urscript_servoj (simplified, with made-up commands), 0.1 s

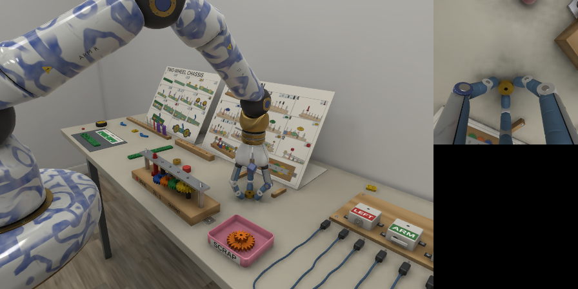R joints 27 53 20 86 -22 45 -100, 574 -130 15, -1 0 -100, -19 98 0, 32, tips 0 -24 147, 21 12 147, -21 12 147. Torso joints 536. Base. Camera 65 -557 415, 62 69 -37, 74 -67 1
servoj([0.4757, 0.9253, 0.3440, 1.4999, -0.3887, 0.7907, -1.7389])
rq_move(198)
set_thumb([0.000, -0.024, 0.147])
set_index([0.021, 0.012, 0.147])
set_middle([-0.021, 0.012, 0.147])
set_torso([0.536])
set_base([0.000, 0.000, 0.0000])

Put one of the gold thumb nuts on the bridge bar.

rq_move(217)
set_thumb([0.000, -0.018, 0.147])
set_index([0.016, 0.009, 0.147])
set_middle([-0.016, 0.009, 0.147])
set_base([0.000, 0.000, 0.0001])
